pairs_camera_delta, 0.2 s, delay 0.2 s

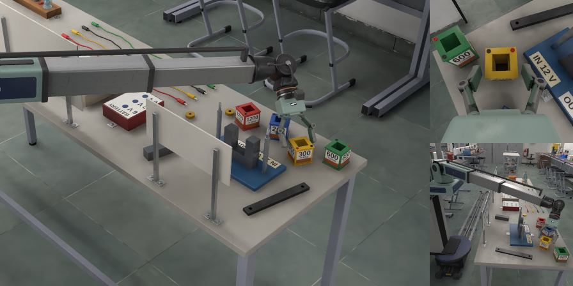R 242 -1 2063, 20 97 -17, -95 15 -27, 78. Base. Camera 1260, 4 -80 -59

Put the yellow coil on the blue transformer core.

position x=+0 y=+0 z=+0 rotation rx=+0.1 ry=+0.0 rz=+0.0 grip=-40
